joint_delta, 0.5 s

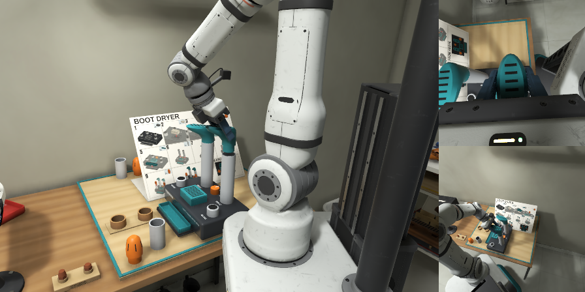R joints 46 -6 137 -37 64 -55, 162 -277 299, -49 -27 -83, -50 87 1, 46. Torso joints 528. Base. Camera 228 565 574, -6 -94 -35, -100 5 3

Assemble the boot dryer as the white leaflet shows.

R500501506494492507488 B500500500
